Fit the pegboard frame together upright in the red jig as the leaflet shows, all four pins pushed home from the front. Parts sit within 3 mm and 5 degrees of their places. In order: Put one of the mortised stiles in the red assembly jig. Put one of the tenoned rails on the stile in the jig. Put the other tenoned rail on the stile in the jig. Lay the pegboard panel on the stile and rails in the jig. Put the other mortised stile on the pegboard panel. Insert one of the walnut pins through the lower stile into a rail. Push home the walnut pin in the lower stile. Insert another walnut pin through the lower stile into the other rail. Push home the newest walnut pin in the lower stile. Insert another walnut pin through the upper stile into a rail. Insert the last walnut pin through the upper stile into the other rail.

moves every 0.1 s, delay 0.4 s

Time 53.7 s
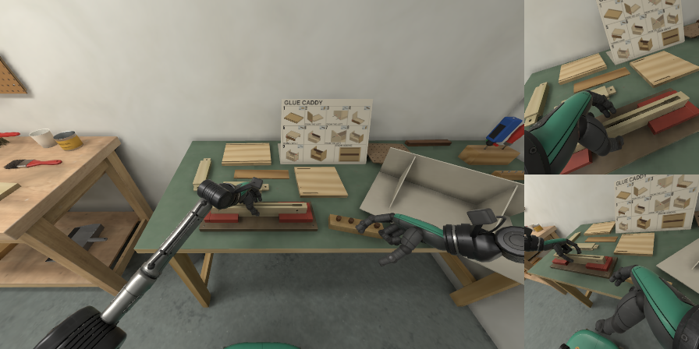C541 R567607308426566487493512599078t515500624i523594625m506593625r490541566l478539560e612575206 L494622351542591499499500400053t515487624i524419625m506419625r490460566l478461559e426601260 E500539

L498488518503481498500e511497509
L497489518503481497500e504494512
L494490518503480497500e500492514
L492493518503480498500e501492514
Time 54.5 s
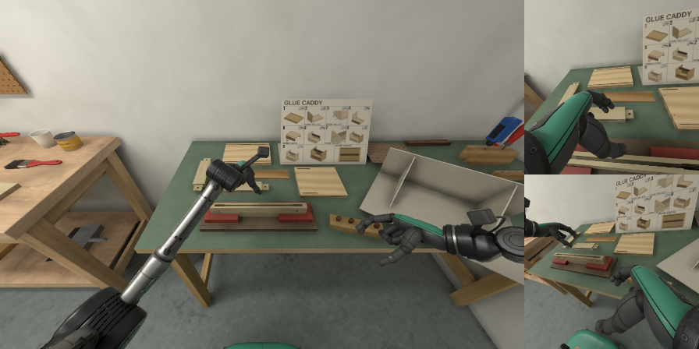C541 R567607308426566487493512599078t515500624i523594625m506593625r490541566l478539560e612575206 L492608365542587525544505410070t515496624i524411625m506411625r490460566l478461559e433599268 E500539

L476504519502481497500e502493509
L474506519502480497500e501492509
L471509518503480498500e498492510
L467510519503481498500e498493509
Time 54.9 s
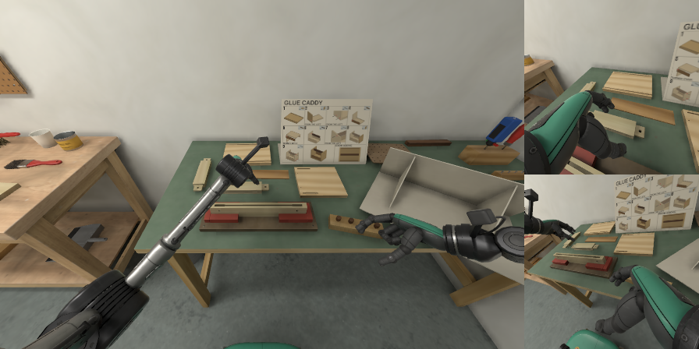C541 R567607308426566487493512599078t515500624i523594625m506593625r490541566l478539560e612575206 L485607373536585540566507425070t515496624i524411625m506411625r490460566l478461559e432595273 E500539

L464514519503481498500e502496506
L462515519503481497500
L460518519503481498500
L457518519503480498500
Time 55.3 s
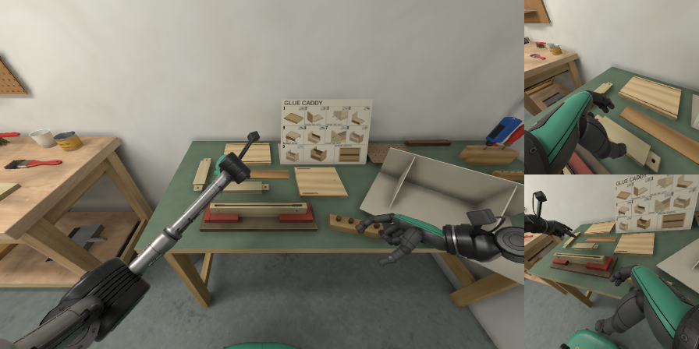C541 R567607308426566487493512599078t515500624i523594625m506593625r490541566l478539560e612575206 L474610381526582551584506447070t515496624i524411625m506411625r490460566l478461559e432592277 E500539

L455520519503480498500
L454522519503481497500
L452522519503481498500
L455521518502482498500
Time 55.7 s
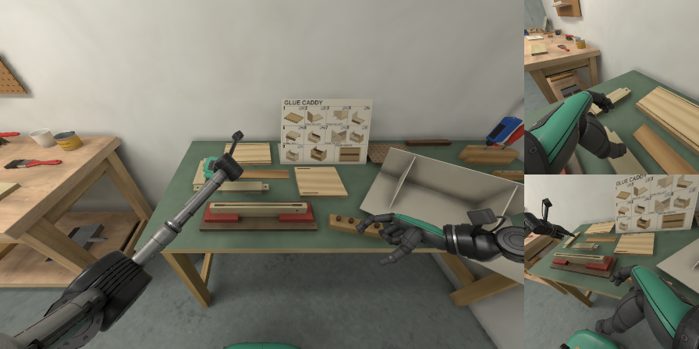C541 R567606308426566487493512599078t515500624i523594625m506593625r490541566l478539560e612575206 L457616390514579560596505471070t515496624i524411625m506411625r490460566l478461559e434590280 E500539

L472513511501488499500
L490505504
hold
hold
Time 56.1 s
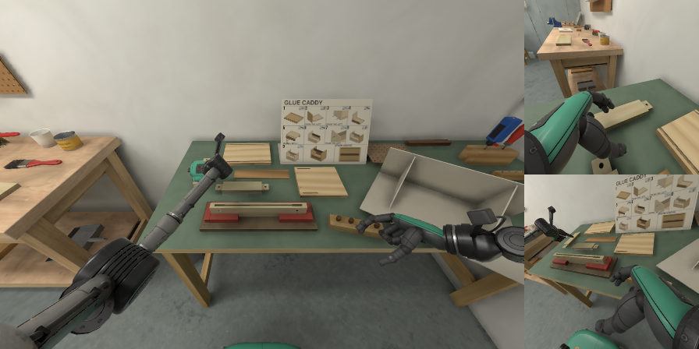C541 R567607308426566487493512599078t515500624i523594625m506593625r490541566l478539560e612575206 L438625398500576565600502498070t515496624i524411625m506411625r490460566l478461559e439584286 E500539

hold
hold
L498506500500501499500
L497512500499502499500
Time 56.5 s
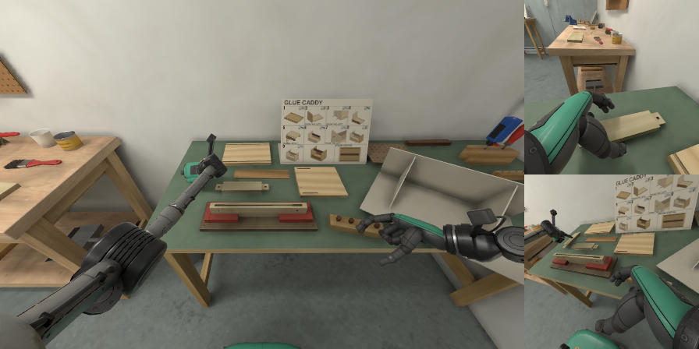C541 R567607308426566487493512599078t515500624i523594625m506593625r490541566l478539560e612575206 L433627400496576565600501506070t515496624i524411625m506411625r490460566l478461559e440582288 E500539

L496516500499502499500
L498514500
L499514499500501500500
L500513500
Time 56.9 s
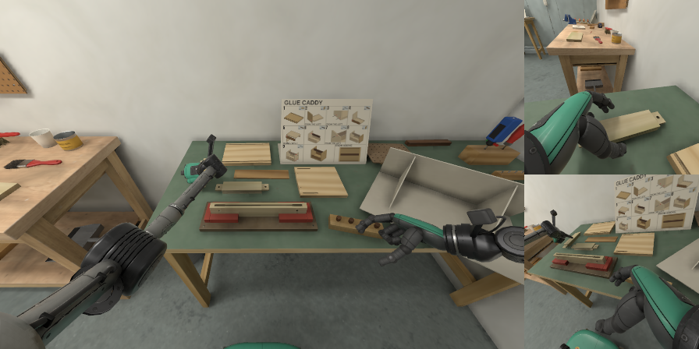C541 R567607308426566487493512599078t515500624i523594625m506593625r490541566l478539560e612575206 L432630399497576565600500504070t515496624i524411625m506411625r490460566l478461559e439582287 E500539

L501508500
hold
L500505500
hold
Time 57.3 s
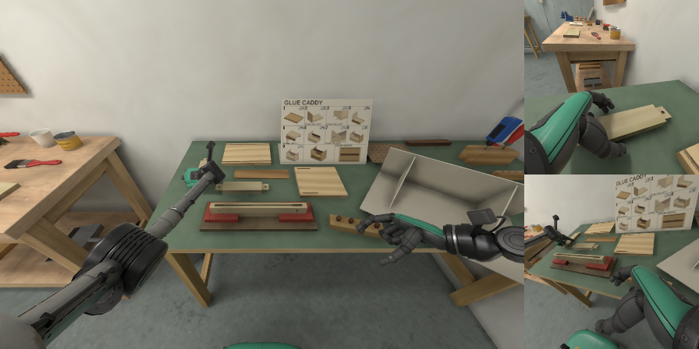C541 R567606308426566487493512599078t515500624i523594625m506593625r490541566l478539560e612575206 L432635400498576565600500503070t515496624i524411625m506411625r490460566l478461559e441582288 E500539

hold
Lt500496500i500503500m500503500
Lt500494500i500505500m500505500
Lt500494500i500505500m500505500
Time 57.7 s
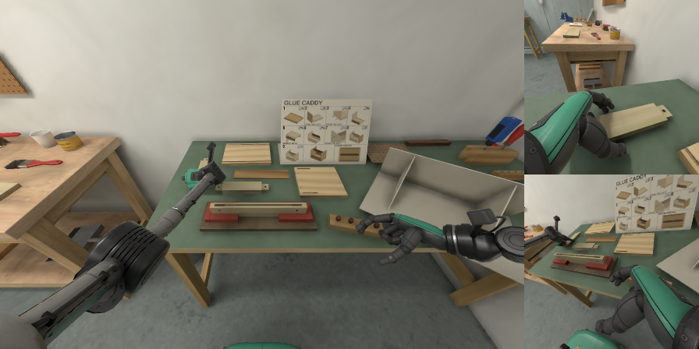C541 R567607308426566487493512599078t515500624i523594625m506593625r490541566l478539560e612575206 L432635400498577564600501503070t515496624i524411625m506411625r490460566l478461559e441582288 E500539

Lt500495500i500505500m500505500
Lt500495500i500505500m500505500
Li500505500m500505500
Lt500496500i500505500m500505500
Lt500496500i500505500m500505500
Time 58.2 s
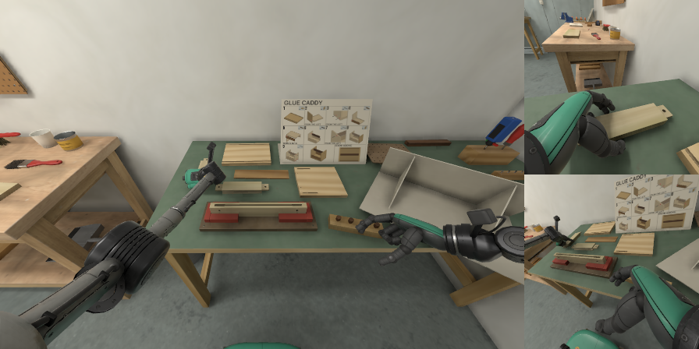C541 R567606308426566487493512599078t515500624i523594625m506593625r490541566l478539560e612575206 L432635400498577564600501503058t515490624i524416625m506416625r490460566l478461559e441582288 E500539

Lt500496500i500501500m501500500
Lt500496500i500499500m500499500
Lt501493499i500504499m500504499r500499500
Lt502477495i499513498m500513497r500499498l501500498
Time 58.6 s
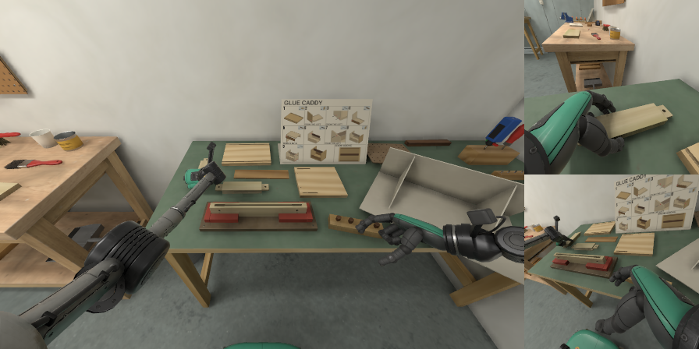C541 R567606308426566487493512599078t515500624i523594625m506593625r490541566l478539560e612575206 L432635400498577564600501503048t515485624i524421625m506421625r490460566l478461559e441582288 E500539

Lt503463489i498521496m500520495r500500497
Lt504460486i498522495m499520493r500500497l501500497
Lt504458485i498523495m499521493r500500497
Lr500500497l501500497
Lr500500497
Lr500500497l500500498
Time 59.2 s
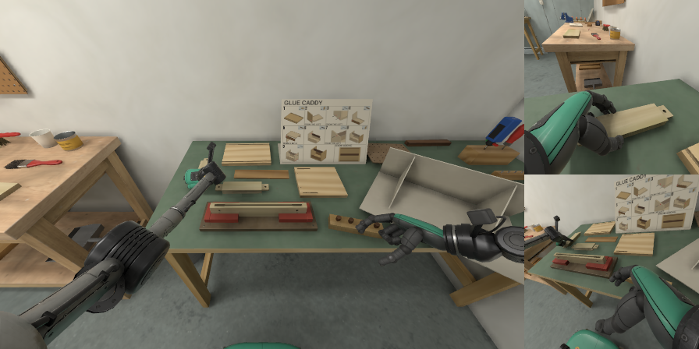C541 R567606308426566487493512599078t515500624i523594625m506593625r490541566l478539560e612575206 L432635400498577564600501503043t515482624i524424625m506424625r490460564l479461557e441582288 E500539

Lr500500497l500500498
L500503501
L500493500i496517496m500523492r500499497l500499498
L500481500e490501498
L500471501e487500498
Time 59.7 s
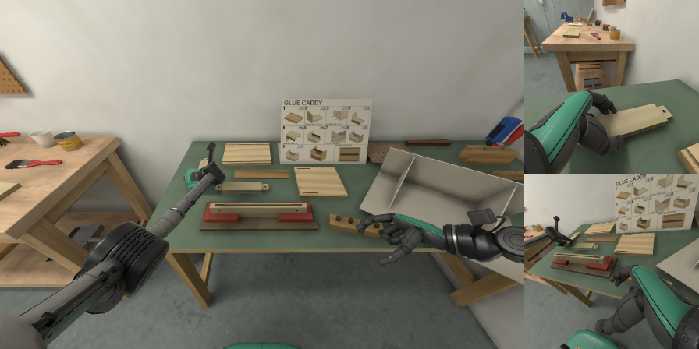C541 R567606308426566487493512599078t515500624i523594625m506593625r490541566l478539560e612575206 L432635400498576565600501503042t515481624i526425625m506423625r490460560l479460554e441582288 E500539

L499470500
L500480499i497518495r500499499l500499499
hold
hold
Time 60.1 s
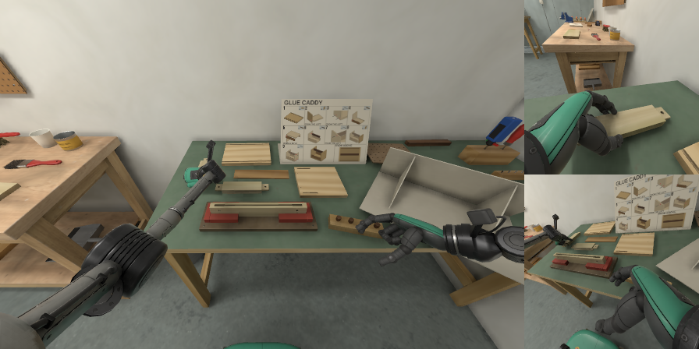C541 R567607308426566487493512599078t515500624i523594625m506593625r490541566l478539560e612575206 L432631399498576565600500503040t515481624i524427625m505423626r490459557l479460552e438582287 E500539

Lr499499499
hold
hold
L499501489
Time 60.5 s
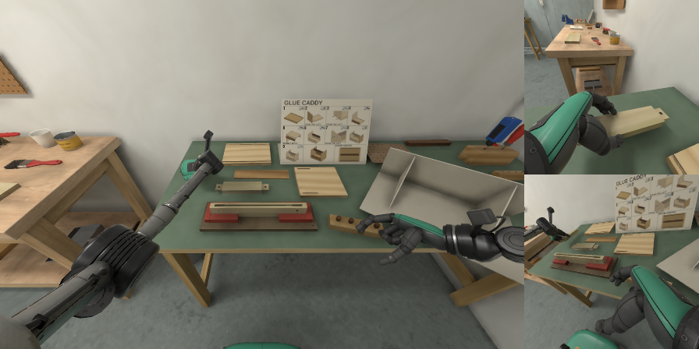C541 R567607308426566487493512599078t515500624i523594625m506593625r490541566l478539560e612575206 L432624399498576564600500503040t515481624i524427625m505423626r490458556l478459551e436583287 E500539

L497504477
L495507470
L495506471
L496508474
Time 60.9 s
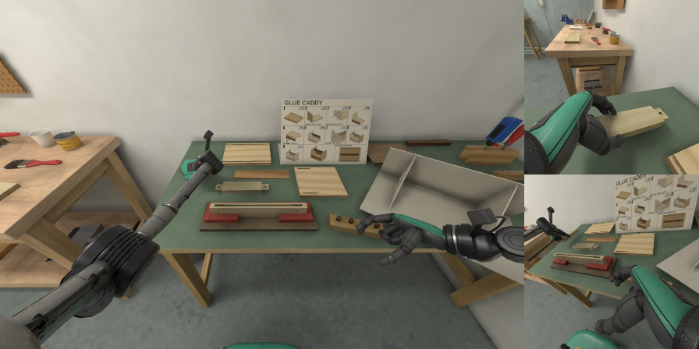C541 R567607308426566487493512599078t515500624i523594625m506593625r490541566l478539560e612575206 L432624399498576565600500503040t515481624i524427625m505423626r490458556l478458551e435584286 E500539

L497511478
L498513484
L498514490
L499513495t503460485r500499500
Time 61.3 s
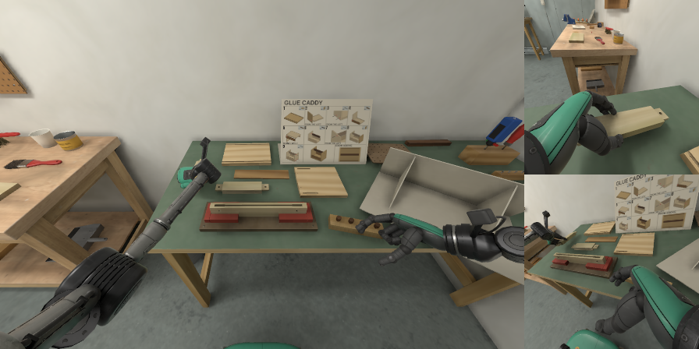C541 R567607308426566487493512599078t515500624i523594625m506593625r490541566l478539560e612575206 L430626388498576565600500503041t515481624i524427625m505423626r490458556l478458551e429592276 E500539

L500512498
hold
L500502500
hold
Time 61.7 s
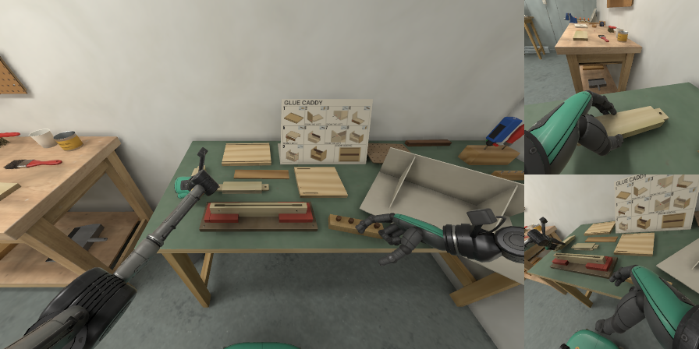C541 R567607308426566487493512599078t515500624i523594625m506593625r490541566l478539560e612575206 L429632382498576565600500503041t515481624i524427625m505423626r490458556l478458551e427595272 E500539

hold
Lt501479495i499509498m501512497
L500500500t501500500i500499500m500501500
Lt500501500m500499500
Lt500502500i500498500m500499500
Lt500501500i500497500m500499500
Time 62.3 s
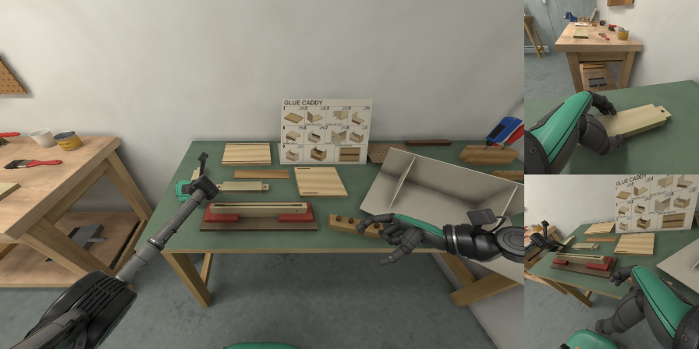C541 R567607308426566487493512599078t515500624i523594625m506593625r490541566l478539560e612575206 L429634382498576565600500503041t515481624i524427625m505422626r490457556l478458551e427595271 E500539

Lt500502500i500496500m500498500
Lt500509499i500490500m500492499r500502503l500500502
Lt500514499i500486500m501488499r500503504l500501503
Lt500511500i500489500r500502507l501503504
Lt500505501i500495500m501497500l501502505
